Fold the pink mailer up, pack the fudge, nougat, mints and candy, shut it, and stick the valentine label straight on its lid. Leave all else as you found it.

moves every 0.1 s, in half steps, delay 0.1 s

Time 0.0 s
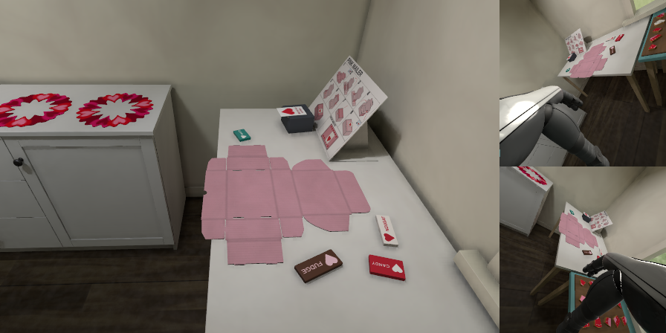C538 R470598248500600500546500589096t515488623i521606624m504606625e484597177 L390598280500600500455500411096t515512623i521394624m504394625e340605235

hold
Lt507496501i500497499m500499500
Lt537473501i501491496m500491499
Lt557443487i503475486m500478495
Lt549419466i505470479m500462483
Lt509414453i504473478m500465479
Lt485440464
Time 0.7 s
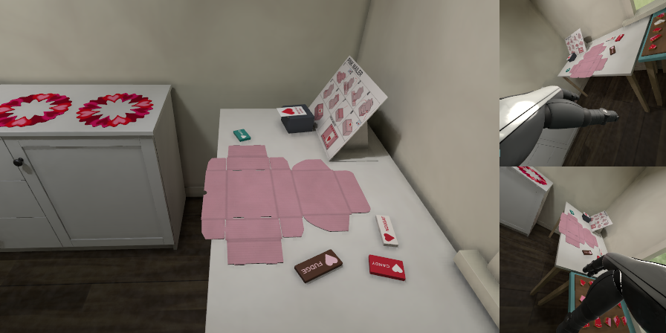C538 R470598248500600500546500589096t515488623i521606624m504606625e484597177 L390598280500600500455500411073t574459612i524373613m504369619e340605235

Lt480469480m500491491
Lt492489491i501495494
Lt494495497i501496496
Rt507504501i500503499m500501500 Lt495497499
Rt537527501i501509496m500509499 Lt495498501i500497496
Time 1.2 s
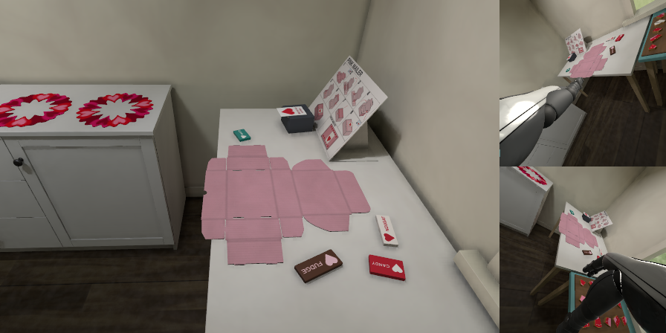C538 R470598248500600500546500589096t515488623i521606624m504606625e484597177 L390598280500600500455500411030t560398573i526359600m504347602e340605235

Rt557557487i503525486m500522495 Li500497496
Rt549581466i505530479m500538483 Li500499499
Rt509586453i504527478m500535479
Rt486560464 Lt501500500
Rt480532480m500509492 Li500499499
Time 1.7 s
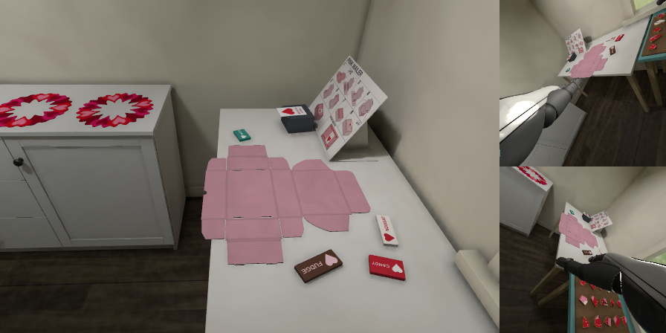C538 R470598248500600500546500589044t575583587i526637605m504648607e484597177 L390598280500600500455500411030t556396574i527356596m504347602e340605235

Rt491511491i501505494 Lt499500500
Rt492505498
Rm501501498 L503520523
L511554558
Rm500502497 L515578583
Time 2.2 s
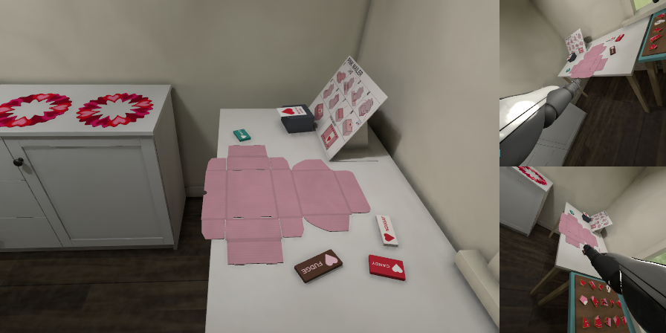C538 R470598248500600500546500589028t556604574i526640601m504653603e484597177 L390601283500600500455500411030t555396574i527355595m504347602e339606234

Rm500501498 L516584591
Rm500502497 L511564569
L506532534
Rm500503497
hold
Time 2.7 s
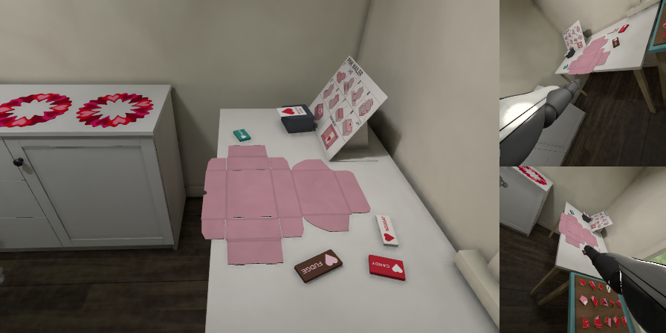C538 R470598248500600500546500589027t556604574i526640601m504651605e484597177 L393615298500600499455499411030t555396574i527355595m504347602e339606235

Rm500503496
Rm500502497
Rm500500499 B501502499
Rm500499501 B503505497
B506509494
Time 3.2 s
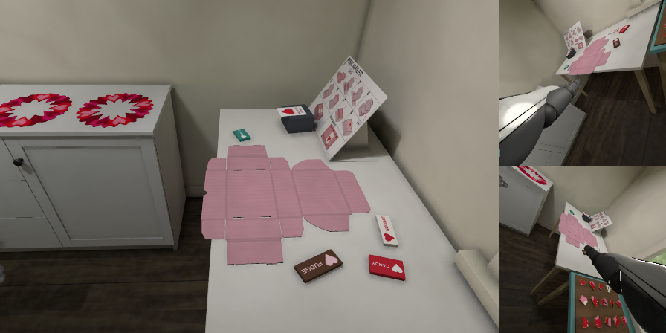C538 R470598248500600500546500589028t556604574i526640601m504654601e484597177 L393615299500600500454500411030t555396574i527355595m504347602e338606236

B509513492
B511517490
B513520488
L498500501 B515523486
B517526484
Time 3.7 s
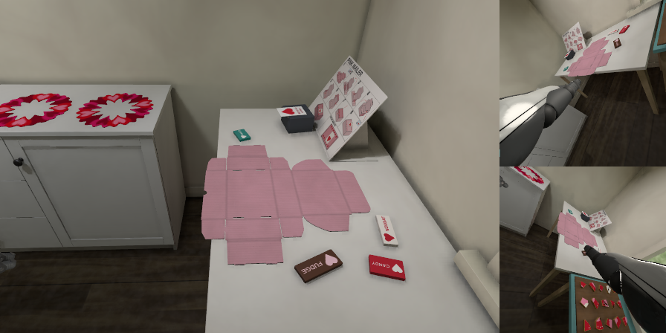C538 R468598254500600500549500587028t556604574i526640601m504653602e479597183 L393615307500600500451500413030t555396574i527355595m504347602e336606248

B519530482
B522533480
B524536478
B526538476
B528541474
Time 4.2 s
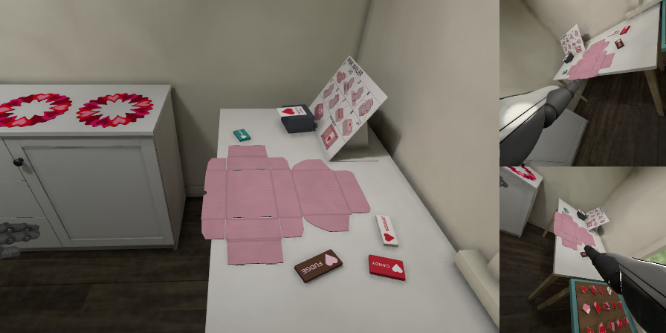C538 R465598265500600500555500584028t556604574i526640601m504653602e472597193 L394615323500600500446500416030t555396574i527355595m504347602e333606266

B529544473
B531547471
B533549470
B534551469
B536552468
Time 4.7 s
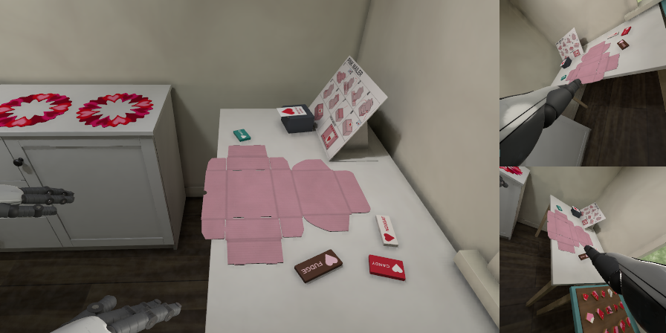C538 R462598284500600500564500577028t556604574i526640601m504653602e459597214 L398615351500600500436500423030t555396574i527355595m504347602e330606304

B537554466
B538556465
B539558464
B541559463
B541560463
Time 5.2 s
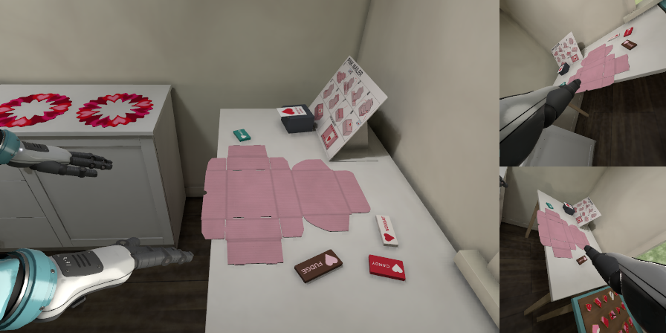C538 R461598304500600500573500569028t556604574i526640601m504653602e451597233 L405615378500600500427500431030t555396574i527355595m504347602e332606336

B542561462
B542561462
B542562462
B542562461
B543562461
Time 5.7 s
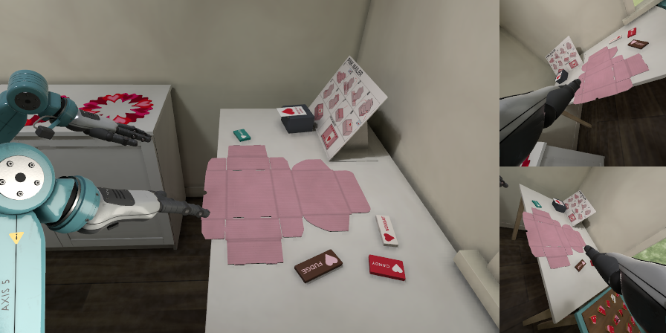C538 R463598331500600500583500556028t556604574i526640601m504653602e441597265 L420615413500600500417500444030t555396574i527355595m504347602e343606387

B543562461
B542562462
B542561462
B541560463
B541559463
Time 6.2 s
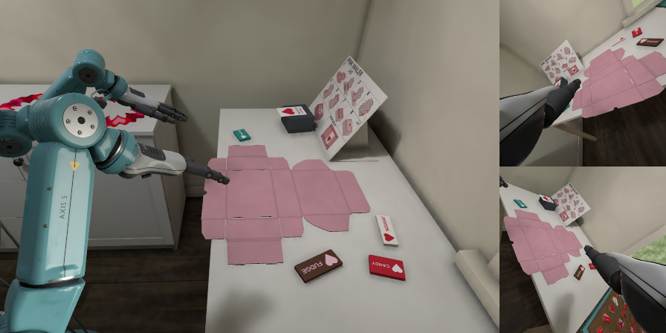C538 R469598355500600500590500543028t556604574i526640601m504653602e438597293 L438615442500600500410500456030t555396574i527355595m504347602e358606428

B540558464
B539557464
B538556465
B536554467
B535552468
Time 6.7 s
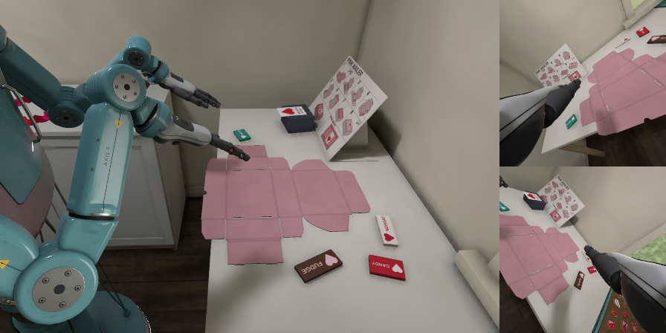C538 R478598377500600500595500531028t556604574i526640601m504653602e438597319 L459615467500600500405500469030t555396574i527355595m504347602e377606464

B534550469
B532548470
B530545472
B529543474
B527540475
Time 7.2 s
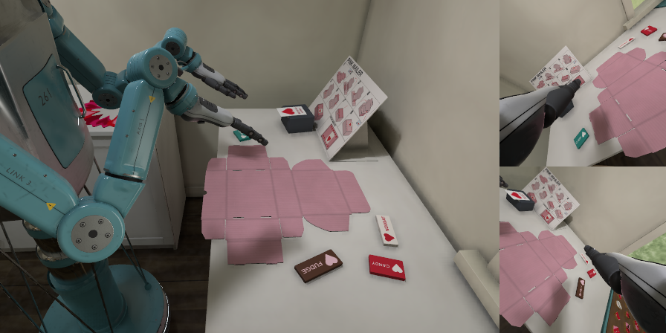C538 R488598393500600500598500520028t556604574i526640601m504653602e441597340 L479615486500600500402500480030t555396574i527355595m504347602e397606491

B525537477
B523534479
B521532481
B518529483
B516525485
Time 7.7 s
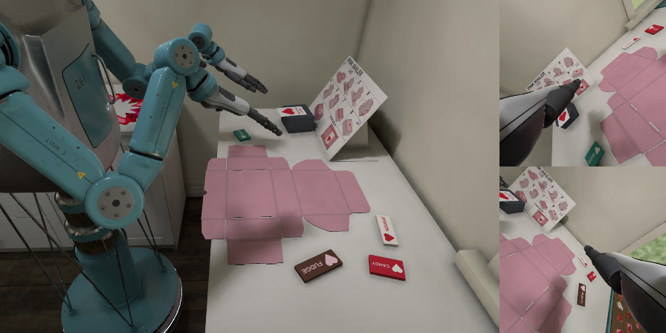C538 R496598405500600500599500512028t556604574i526640601m504653602e445597355 L495615497500600500401500488030t555396574i527355595m504347602e412606509

B514521486
B512518488
B510515491
B507512494
B505508495
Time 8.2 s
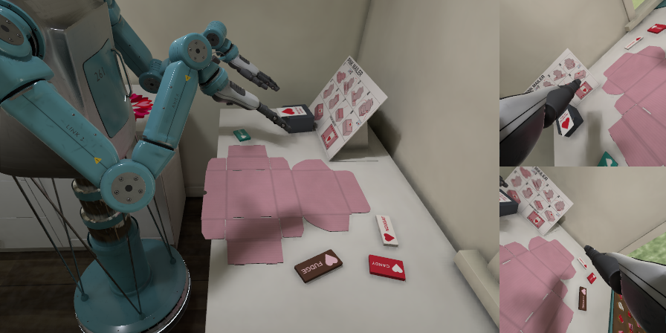C538 R500598411500600500600500507028t556604574i526640601m504653602e447597362 L503615503500600500400500492030t555396574i527355595m504347602e421606517

hold
hold
hold
hold
hold
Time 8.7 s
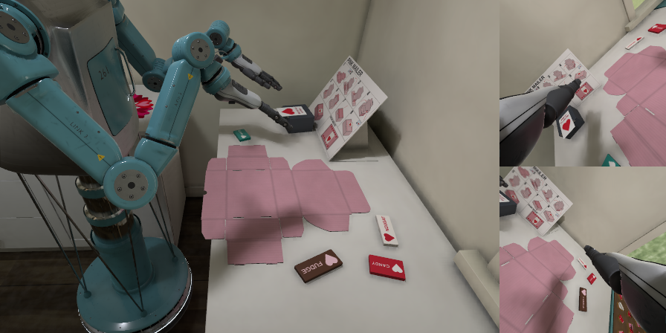C538 R501598411500600500600500507028t556604574i526640601m504653602e447597363 L504615504500600500400500493030t555396574i527355595m504347602e422606518

hold
hold
hold
R500510500e498514505 L500510500e501510502
R500526500e496532512 L500526500e501524502
R500542500e495550515 L500542500e501540502
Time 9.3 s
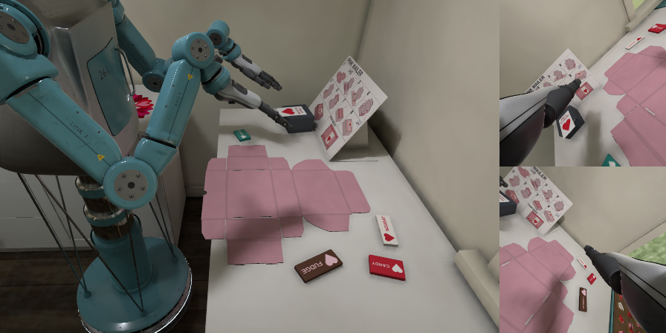C538 R501599411500600500600500507028t556604574i526640601m504653602e447600364 L504617504500600500400500493030t555396574i527355595m504347602e421608518

R502552499e493558514 L501554502e499548503
R502556499e495560513 L500556500e499550503
R500550500e498556512 L500550500e502548504
R500544500e502552510 L500544500e503546503
R500542500e506548504 L500542500e505546502
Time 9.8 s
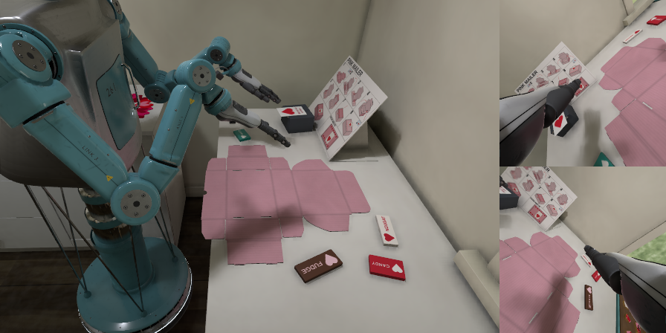C538 R501612411500600500600500507028t556604574i526640601m504653602e446615367 L505630504500600500400500493030t555396574i527355595m504347602e421620519

R500542500e516538487 L500542500e506546504
R500540500e525530472 L500540500e506546504
R500528500e533524475 L500528500e512542504
Re524512485 L500512500e510524504
hold
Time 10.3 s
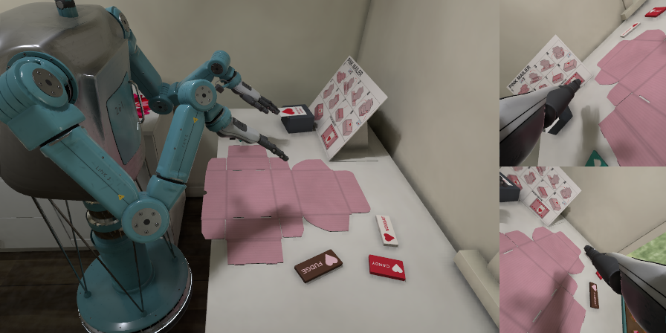C538 R501622411500600500600500507028t556604574i526640601m504653602e451622363 L505639504500600500400500493030t555396574i527355595m504347602e423631520

hold
hold
hold
hold
R504538474500500506500 L495520493500500506500
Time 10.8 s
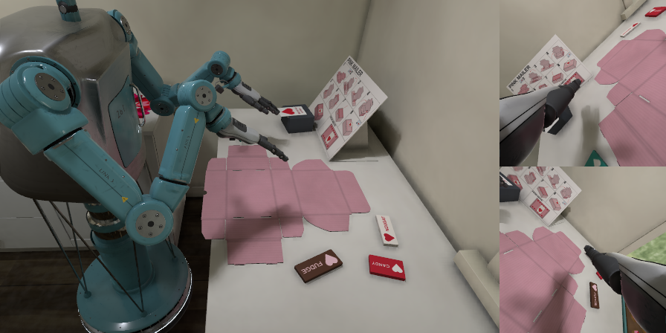C538 R501621411500600500600500507028t556604574i526640601m504653602e451622362 L505639504500600500400500493030t555396574i527355595m504347602e423631520

R509574449498500512500 L490538487498500512500
R512594434500502515500 L488548481499502513500
R512592434500502515500 L488548481499502513500
R511592437499500513500 L489550483500502515500
R512590436499500513500 L489550483498500516500
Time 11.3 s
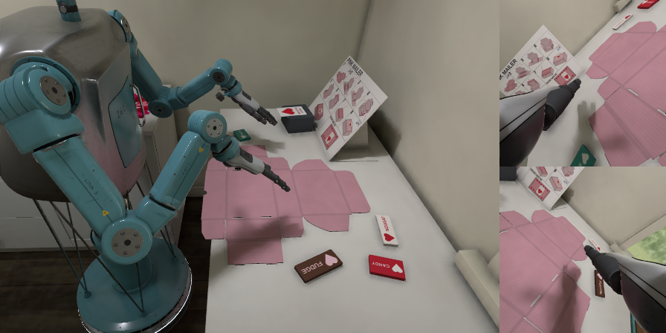C538 R503641398489599499599511506028t556604574i526640601m504653602e439626350 L502649500490599500401490494030t555396574i527355595m504347602e421632517

R512592436499502513500 L489548483499500513500
R510586442499502513500 L489544485499502513500
R505554461 L492528490
R503520486 L497512497
hold
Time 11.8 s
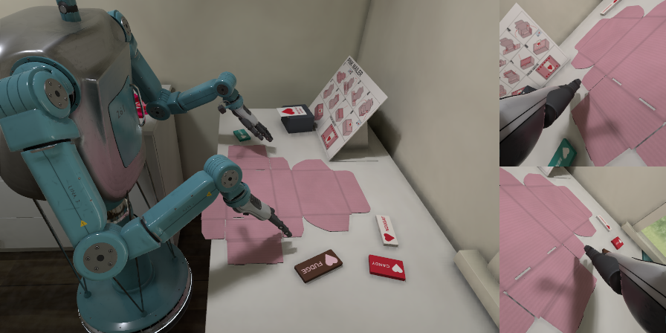C538 R505659385479598499598521505028t556604574i526640601m504653602e433626344 L499659497479598499402479495030t555396574i527355595m504347602e421633515

hold
hold
R497534499 L499532498
R497564499 L497564499
R496566500 L495568498
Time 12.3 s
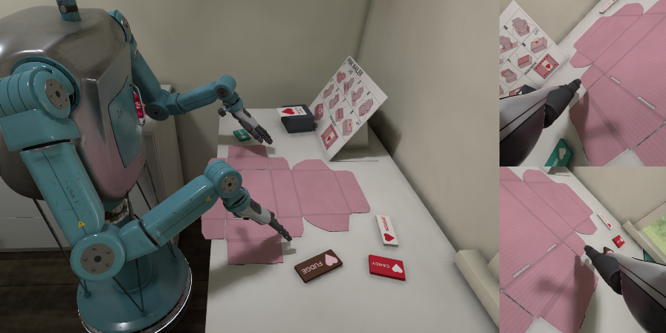C538 R505666385479598499598521505028t556604574i526640601m504653602e431627345 L498666497479598499402479495030t555396574i527355595m504347602e418634515

R496544500 L497546499
R498522501 L497524499
hold
R500504500 Lm501500501
Lm501501501
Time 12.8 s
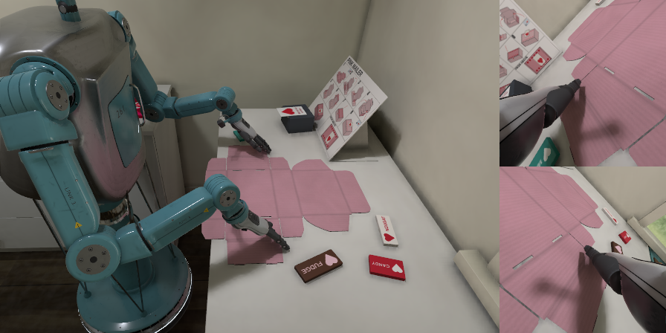C538 R504672385480598499598520505028t556604574i526640601m504654601e429628345 L498672496480598499402480495031t555396574i527355595m504346601e416635514

Ri501503496
R497504499i501504495 L498502501m500501501
R495504498i501504494m500499501 L496504500
R491504499i501504494 L494504500m500501502
R491504499i501503494 L491504499
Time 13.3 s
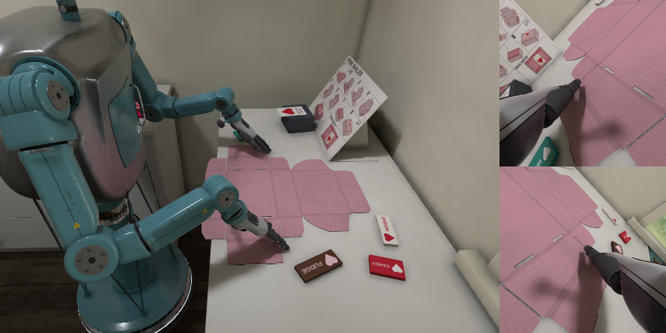C538 R503672385480598499598520505030t556604574i527642599m504655600e428628345 L497672496480598499402480495031t555396574i527355595m504345600e415635515

R478504498i500503494m500497503 L478504500
R455504497i500503494 L458504498m500502502
R438504498i500502497m500496505 L442504496
R433504495m500497504 L436504497
R433504495m500496505 L436504497m500505505
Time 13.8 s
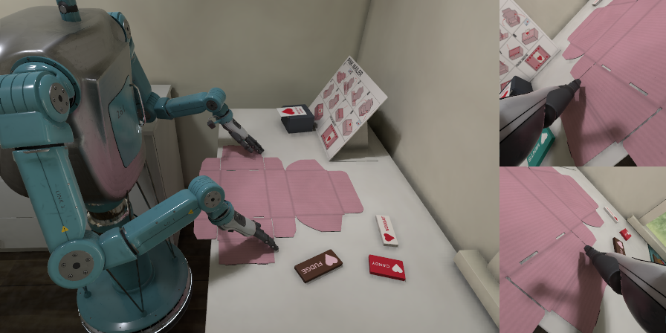C538 R494672384481598499598519505031t556604574i527643597m504655599e421628342 L488672496481598499402481495032t555396574i527355595m504344599e408636516

R431506496i500501499m500495506 L436504497m500506506
R445506497 L449504497
Ri500496503m500494507 L471504499
R491504499i500500499m500493507 Lm500505506
Ri500499500m500493508
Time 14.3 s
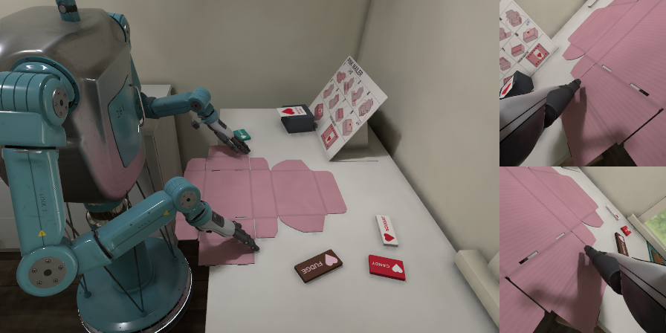C538 R483672384481598499598519505030t556604574i527642598m504655600e410627338 L477673496481598499402481495031t555396574i527355595m504346600e395636517

Ri500502498
R497504499i500501499m500493508 L500502500m500505506
R508494494 L509492507m500505507
R517484489 L516480508500502504500
R522486484503494501500m500494506 L511476500499510503500
R522492484505486496500m500496503 L497478482498518496500m499500499
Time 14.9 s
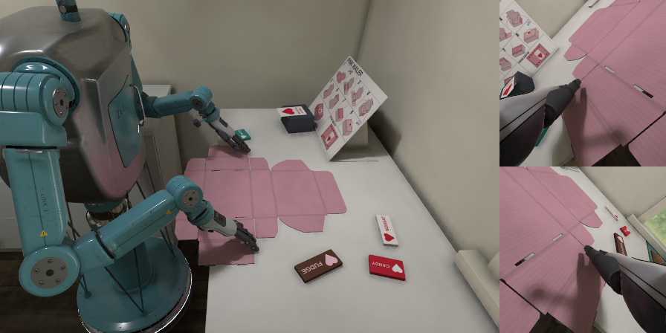C538 R485670382480598499598520506027t556604574i527643597m505649607e413627337 L479670496480598499402480497029t555396574i527355595m505350606e399636518

R524500484506478489500m500501499 L480478463499530492500m500497497
R524504484507472486500m500505495 L467478451498542490500m500497496
R525508483507470486500m500506494 L450486454497548488500
R529510481509470485500 L436496462495548489500m500497496
R532510482509470485500 L430504467494546490500
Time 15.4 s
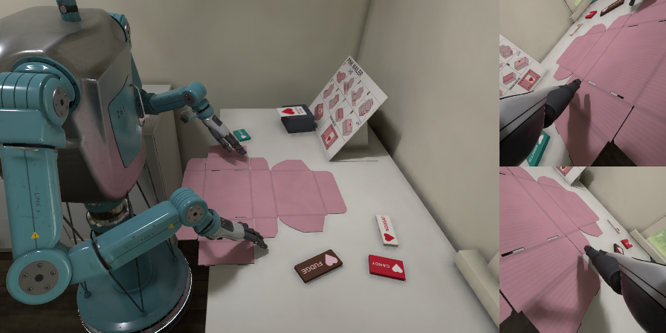C538 R491671378490599501595509528029t556604574i527643597m505652603e413621329 L471665487489599503405488529029t555396574i527355595m504350607e390633525

R532510482508470484500 L430506468494546490500
R534510483508470484500 L430508468494546490500
R535510485509470485500 L431508466494544492500
R538510486509472485500 L430512462495538493500
R540510486509472485500 L427516461497530497500
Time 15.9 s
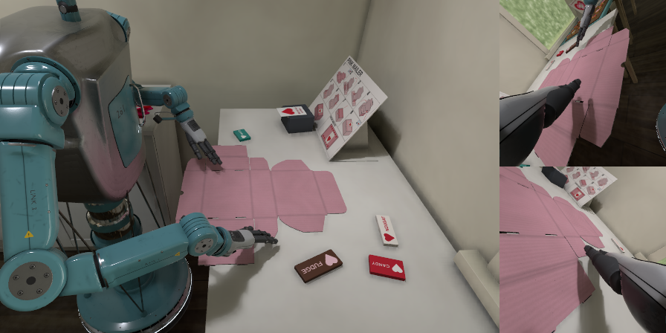C538 R501674374502600508584494553029t556604574i527643597m505653602e418614323 L453667478499600501424498565029t555396574i527355595m504350606e377625536

R542510487509470485500 L427518459499522498500
R545510488506470484500 L434520462500514500500
R546514491506470484500 L457524475498508501500
R548516495509470485500 L480530489
R549522499510472487500 L495538498
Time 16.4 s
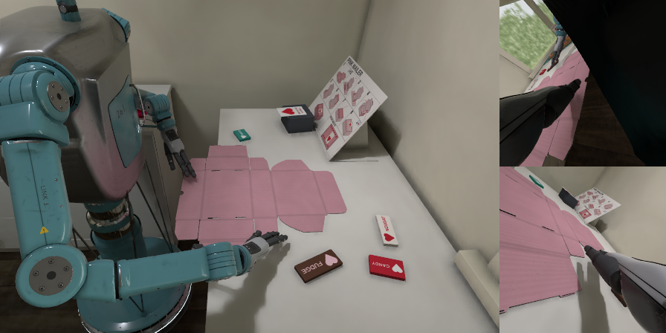C538 R512677371512598517566479572029t556604574i527643597m505653602e428615327 L438672470500600500434500576029t555396574i527355595m504350606e369622535

R547528504508476488500 L500542500500500500500
R540532507507480491500 L500540500
R534532508504484494500 L500536500
R519520505 L500524500m500497496
R507508501500498500500 Lm501497496
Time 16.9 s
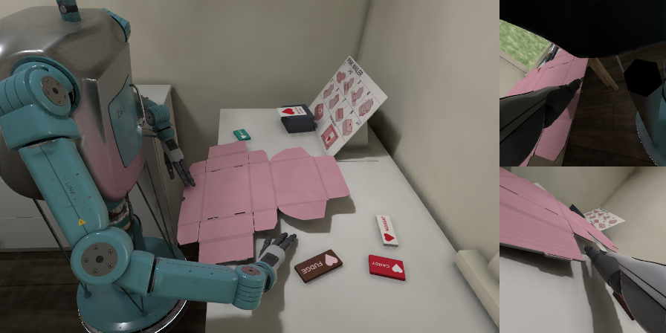C538 R523684373516595526549469581029t556604574i527643597m505653602e441619340 L438682469500600500434500575029t555396574i527355595m504349605e369622534

R500502500500500500500 Lm500497495
R500500500 Lm500497495
Lm500497494
R504500516 Lm501497494
R512502549 Lm501497494
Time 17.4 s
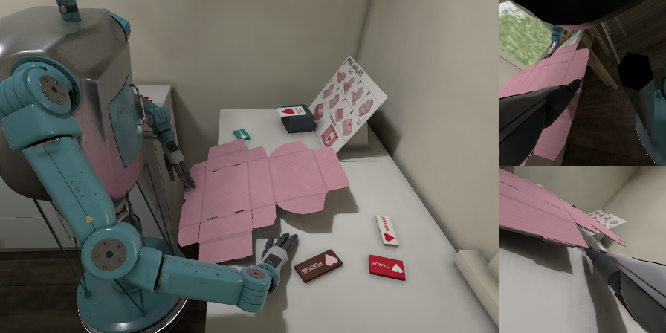C538 R523684373516595526549469581029t556604574i527643597m505653602e442619340 L438682470500600500434501576030t555396574i527355595m504348604e369622534

R521502576 Lm500497494
R522500584 Lm500497493
R522500584 Lm500496492
R522502584 Lm499496491
R519502566 Lm499499496
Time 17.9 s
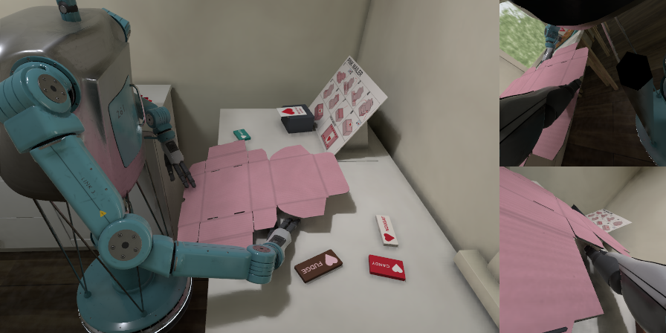C538 R528685393516595526549469582030t556604574i527643597m505653602e447621351 L438682469500600500435501576032t555396574i527355595m505344596e369622534

R508500534 Lm499501500
Lm499502503
Lm499502504
Lm499502504
Lm499502504
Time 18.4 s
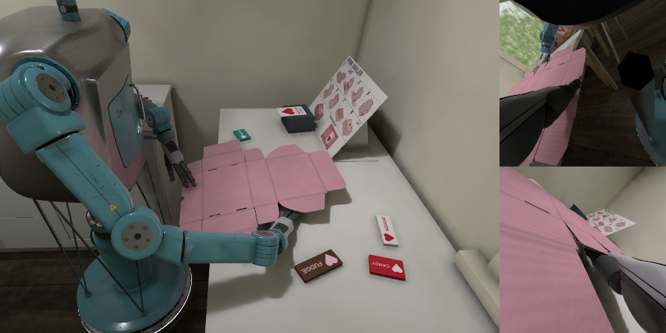C538 R530685399516595526549469581030t556604574i527643597m505653602e448621353 L438682469500600500435500576032t555396574i527355595m504343595e369622534

hold
L500496500m500502504
L500476500m500502504
L502456499m500503504
L507452495
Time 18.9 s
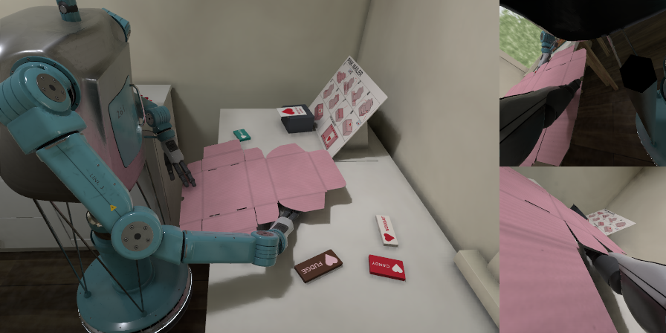C538 R530685399516595526549469581030t556604574i527643597m505653602e448621353 L438679469500600500435500576031t555396574i527355595m504345600e369622535

L520458485m500501501e514518481
L547462467
L570464449
L581464440
L583466439503504497500
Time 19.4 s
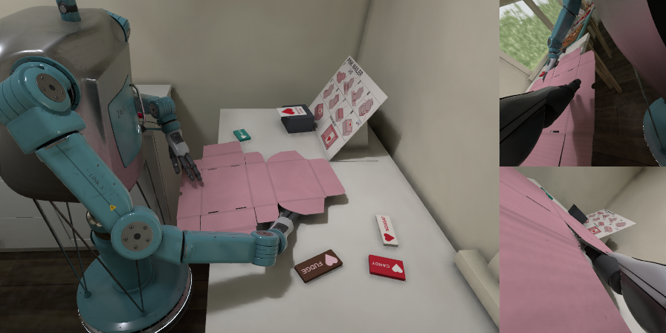C538 R530685399516595526549469581030t556604574i527643597m505653602e448621353 L447669463500600500434500575030t555396574i527355595m504347602e377629527

L582474446506514482500
Rm499500500 L577482457511524469500
L567490470513530460500
L560496477513532458500
L557498481515532457500
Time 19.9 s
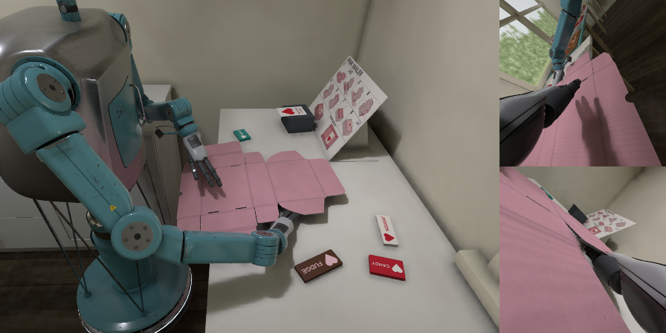C538 R530685399516595526549469581030t556604574i527643597m504653602e448621353 L469663450523597507449506586030t555396574i527355595m504347602e400636518

L557496481515532457500
L556494479515532457500
L555494477515534457500
L557494476515534457500
L552494480514530462500
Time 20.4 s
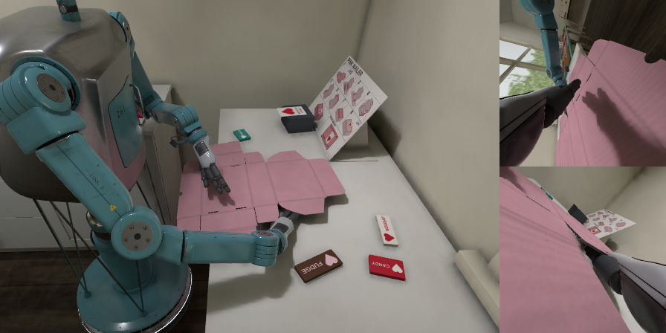C538 R530685399516595526549469581030t556604574i527643597m504653602e448621353 L484662445556583507476507597030t555396574i527355595m504347602e409634520

L532494489508518477500
hold
R500500500
hold
Li500502501
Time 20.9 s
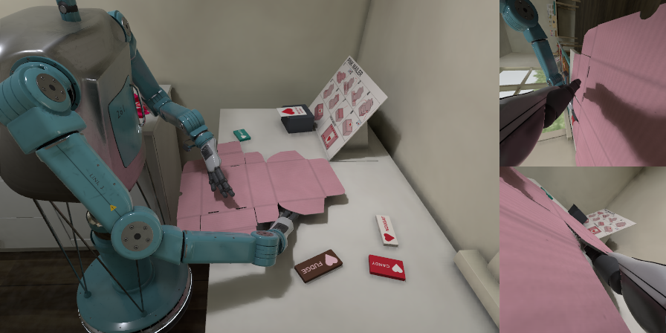C538 R530685399516595526549469581030t556604574i527643597m504654602e448621353 L491660443570571503491504600030t555396574i527355595m504347602e415633522

Lt506503501i500502502
Rm501500500 Lt526524511i498505505m500503503
Lt529557527i496509507m500510505
Lt505588538i495509507m500515505
Lt460601529i497509506m500518503
Lt436584507
